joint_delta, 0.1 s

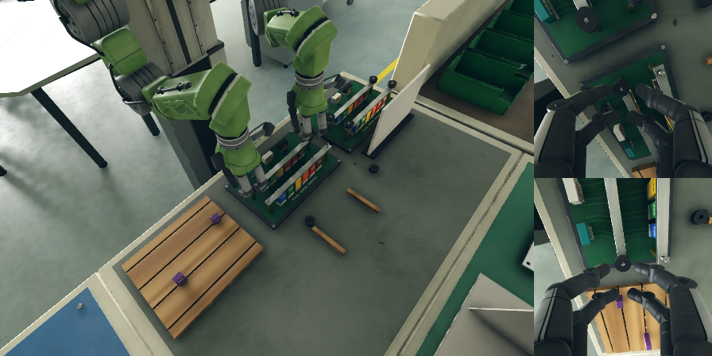R joints -4 -25 31 112 105 165 117, 350 -179 956, 0 0 -100, 99 -13 0, 28, tips 18 -23 146, 18 21 146, -18 13 144, -18 -13 144. L joints -30 -27 48 92 61 -150 -115, 352 40 953, 0 0 -100, 89 -45 0, 29, tips 20 23 146, 18 -22 146, -18 -12 143, -18 14 143. Torso joints 824. Base. Camera 661 -379 1492, -43 37 -82, 73 68 -7

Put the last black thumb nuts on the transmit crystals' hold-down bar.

R494426672402504497344503t500499500i500502500m500510503r500490503 L545533547434531464536502t499501501i500498501m500489504r500509503 B500500500
